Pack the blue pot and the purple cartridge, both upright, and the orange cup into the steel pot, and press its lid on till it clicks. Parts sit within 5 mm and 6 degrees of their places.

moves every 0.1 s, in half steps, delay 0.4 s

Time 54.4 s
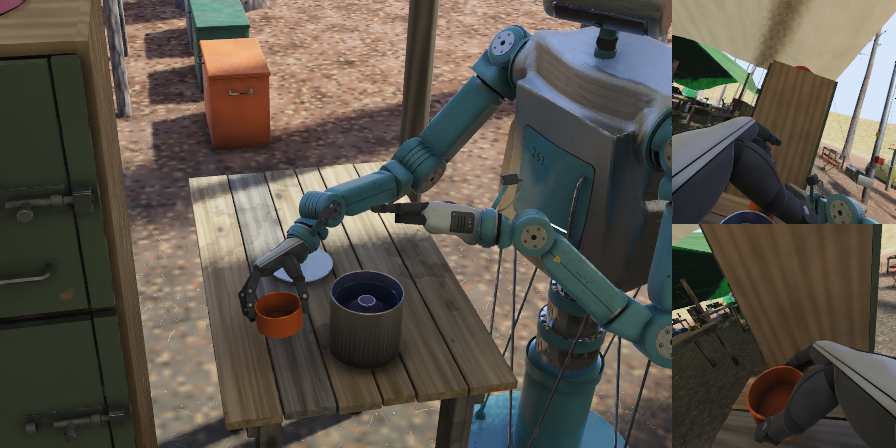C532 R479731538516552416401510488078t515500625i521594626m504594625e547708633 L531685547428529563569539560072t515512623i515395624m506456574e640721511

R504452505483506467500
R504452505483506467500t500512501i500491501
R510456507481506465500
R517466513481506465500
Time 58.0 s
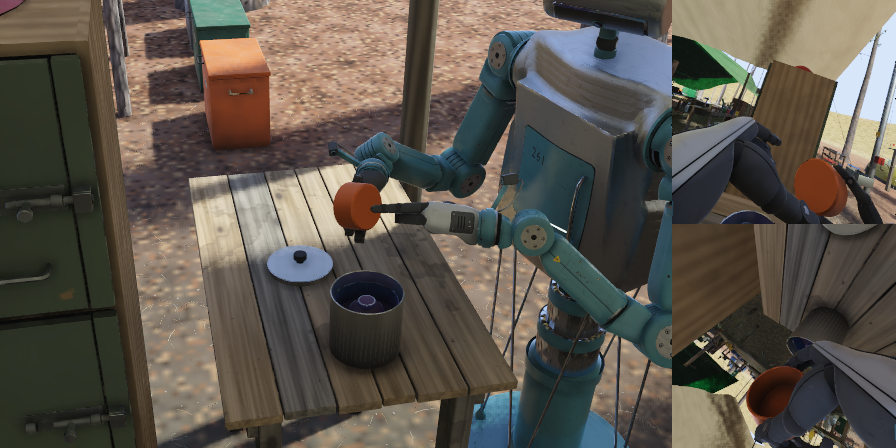C532 R513693564486451414493587452078t514500625i521593626m504594625e575724657 L531685547428530563570539560072t515512623i515395624m506456574e640721511

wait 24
L482508517
L462518534
L452522543502498501500e462510546
R500500500 L453522542e465508546
L459518537
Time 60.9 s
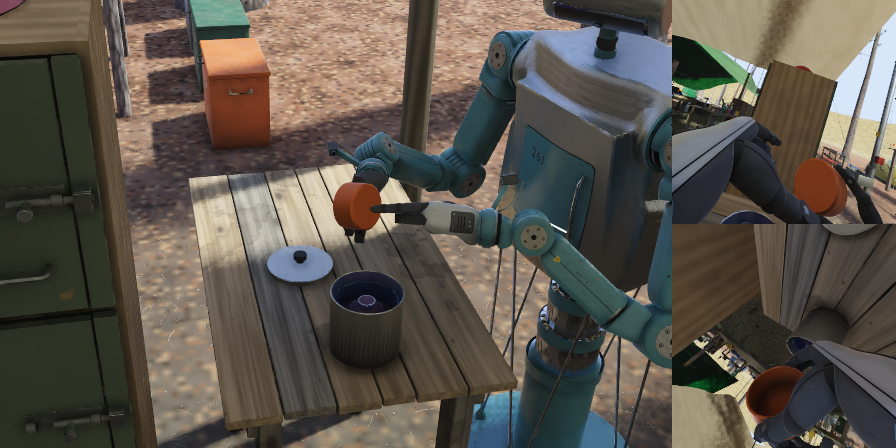C532 R513693564486451414493587452078t515500625i521593626m504594625e575724657 L531685547428530563569539560072t515512623i515395624m506456574e640721511

L468514528
L482506517
L494502505
hold
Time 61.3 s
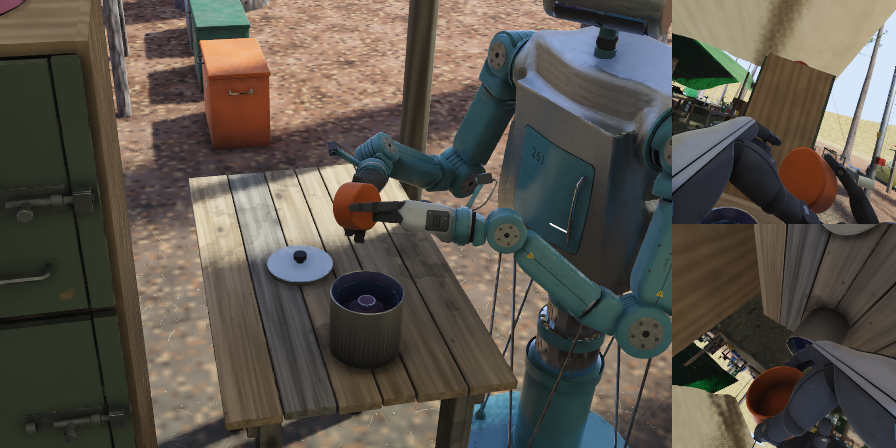C532 R513693564486451414493587452078t515500625i521593626m504594625e575724657 L521690556428529563569539561072t515512623i515394624m506456574e633723520

hold
hold
hold
hold
hold
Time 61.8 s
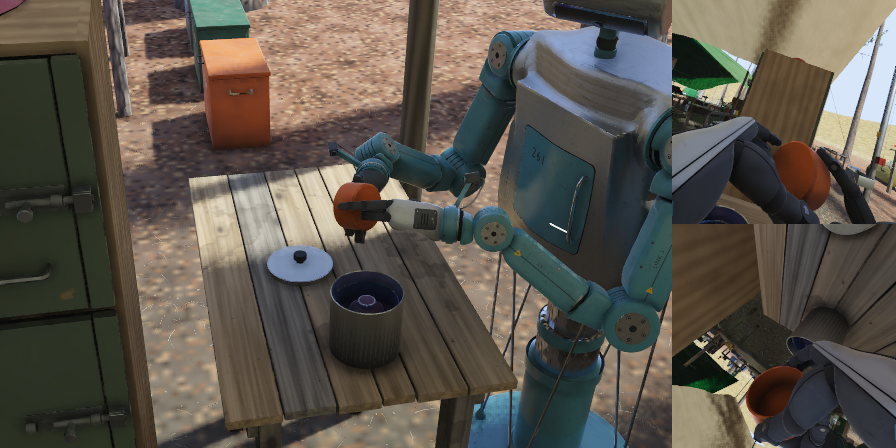C532 R513693564486451414493587452078t515500625i521593626m504594625e575724657 L518691559428529563569539561072t515512623i515394624m506456574e629723524

hold
hold
hold
hold
hold
hold
hold
hold
Rt500512500
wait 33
Rt501512501i499491500
hold
hold
hold
hold
hold
Lt500494502i500501501
